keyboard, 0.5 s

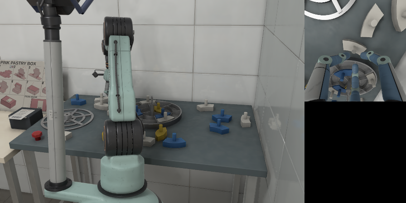R -204 509 1348, 1 100 0, 58 -1 82, 31, tips 0 -23 146, 20 12 147, -20 12 146. Base. Camera 600, -1 37 93, 100 2 0

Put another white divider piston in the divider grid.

> a6 f12 s3
